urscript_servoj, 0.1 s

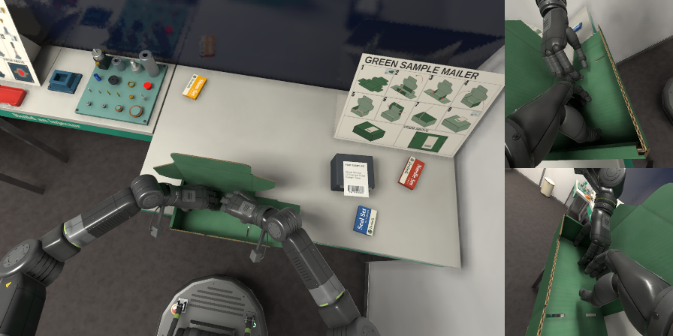R joints 42 33 -53 90 80 -50 -39, 477 -48 844, 8 24 -97, 31 92 25, 31, tips 15 24 124, 21 70 125, 4 70 125, -12 71 122, -27 72 109. L joints 51 31 -63 85 75 -58 -34, 477 63 817, 1 0 -100, -26 96 0, 60, tips 15 -8 125, 21 -83 126, 4 -82 125, -13 -81 122, -27 -83 109. Torso joints 325. Base. Camera 328 -133 1715, 33 6 -94, 18 -98 0
servoj([0.7322, 0.5756, -0.9276, 1.5739, 1.3962, -0.8705, -0.6770]) # right
rq_move(172) # right
set_thumb([0.015, 0.024, 0.124]) # right
set_index([0.021, 0.070, 0.125]) # right
set_middle([0.004, 0.070, 0.125]) # right
set_ring([-0.012, 0.071, 0.122]) # right
set_little([-0.027, 0.072, 0.109]) # right
servoj([0.8817, 0.5325, -1.1020, 1.4834, 1.3163, -1.0073, -0.6020]) # left
rq_move(97) # left
set_thumb([0.015, -0.008, 0.125]) # left
set_index([0.021, -0.083, 0.126]) # left
set_middle([0.004, -0.082, 0.125]) # left
set_ring([-0.013, -0.081, 0.122]) # left
set_little([-0.027, -0.083, 0.109]) # left
set_torso([0.325])
set_base([0.000, 0.000, 0.0000])

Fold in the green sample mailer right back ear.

servoj([0.7674, 0.6503, -0.9015, 1.6218, 1.5151, -0.9332, -0.7387]) # right
rq_move(167) # right
set_thumb([0.015, 0.023, 0.124]) # right
set_index([0.021, 0.072, 0.125]) # right
set_middle([0.004, 0.071, 0.125]) # right
set_ring([-0.012, 0.072, 0.122]) # right
set_little([-0.027, 0.075, 0.109]) # right
servoj([0.8681, 0.5239, -1.1156, 1.4592, 1.3051, -1.0011, -0.6113]) # left
rq_move(144) # left
set_thumb([0.014, -0.018, 0.124]) # left
set_index([0.022, -0.086, 0.126]) # left
set_middle([0.004, -0.080, 0.126]) # left
